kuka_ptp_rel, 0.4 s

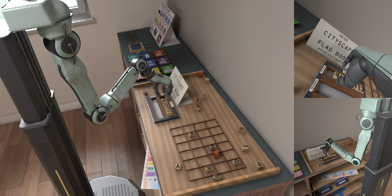R joints -32 2 117 -21 -87 31, 517 207 915, 0 0 -100, 100 -7 0, 26, tips 19 25 149, 19 87 150, 8 53 87, -13 48 78. Torso joints 704. Base. Camera 280 -1024 1802, 9 81 -58, 98 -19 -12

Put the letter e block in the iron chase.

PTP_REL {A1 -0.10, A2 12.70, A3 -4.30, A4 -8.39, A5 -13.26, A6 10.99}
GRIP(22.1)
SET_thumb({thumb_x 0.1, thumb_y 1.0, thumb_z 0.3})
SET_middle({middle_x 0.0, middle_y -0.3, middle_z 1.2})
SET_ring({ring_x 0.0, ring_y 0.2, ring_z 1.0})
